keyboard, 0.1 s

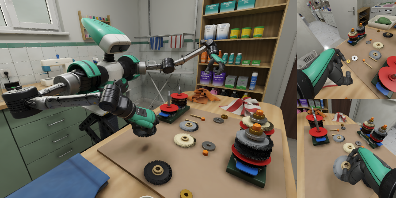R -25 313 504, -5 91 41, 99 0 11, 14, tips 17 26 107, 18 66 108, 6 44 64, -10 41 57, -21 40 52. L 369 183 860, -37 91 -20, -46 1 89, 24, tips 16 -20 107, 16 -74 108, 6 -43 74, -10 -40 66, -21 -39 60. Base. Camera 413, -1 35 94, 100 3 0

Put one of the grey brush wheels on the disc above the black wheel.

R> d11 r11 w17 x14
